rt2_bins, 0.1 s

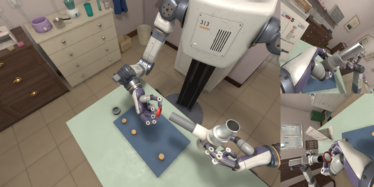R 502 -22 1069, -16 98 13, 75 20 -63, 22, tips 17 21 106, 17 72 108, 6 45 64, -10 42 58, -22 41 52. L 502 166 1082, -17 -97 -18, -98 15 12, 44, tips 10 -16 124, 25 -74 125, 5 -76 125, -10 -42 56, -22 -41 51. Base. Camera 720 55 1529, -44 -35 -83, -57 82 -4

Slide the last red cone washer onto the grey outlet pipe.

0 128 129 128 129 128 128 237 128 128 128 128 128 128 128 128 128 128 128 128 128 128 128 128 126 127 128 128 128 178 128 128 128 128 128 128 128 128 128 128 128 128 128 128 128 128 128 128
